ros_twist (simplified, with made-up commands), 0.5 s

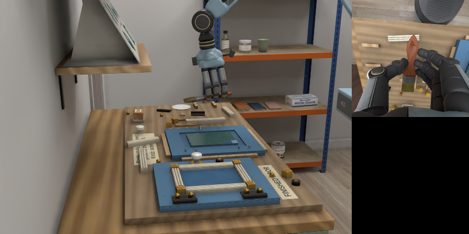R 588 -277 115, -15 -1 -99, -12 99 1, 12, tips 0 -17 175, 30 25 177, 0 18 177, -30 26 177. Base. Camera 743 1292 507, 0 -95 -30, -100 1 -1

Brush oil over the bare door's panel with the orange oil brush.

twist: {linear: {x: -0.049, y: 0.268, z: 0.034}, angular: {x: -0.02, y: 0.29, z: 0.03}}
gripper: {position: 0.000}
thumb: {thumb_x: 0.000, thumb_y: 0.000, thumb_z: 0.000}
index: {index_x: 0.000, index_y: 0.000, index_z: 0.000}
middle: {middle_x: 0.000, middle_y: 0.000, middle_z: 0.000}
ring: {ring_x: 0.000, ring_y: 0.000, ring_z: 0.000}
cmd_vel: {linear: {x: 0.000, y: 0.000}, angular: {z: 0.000}}
